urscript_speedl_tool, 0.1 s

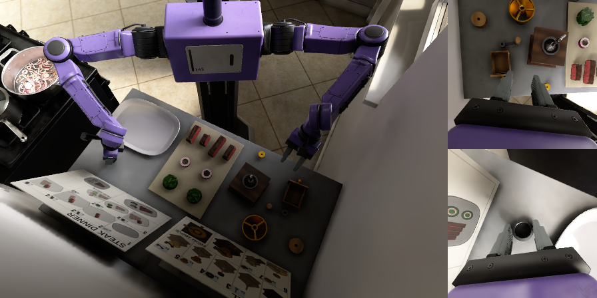R -472 1046 423, -41 91 -5, -12 0 99, 43. L 219 909 342, -26 91 -33, -78 0 63, 40. Base. Camera 1074, -1 92 40, 100 1 0

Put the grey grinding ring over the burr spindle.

speedl(in_tool([-0.140, -0.085, -0.146, 0.27, -0.01, -0.62]), a=5) # right
rq_move(165) # right
speedl(in_tool([0.000, 0.000, 0.000, 0.00, 0.00, 0.00]), a=5) # left
rq_move(146) # left
set_base([0.000, 0.000, 0.00])
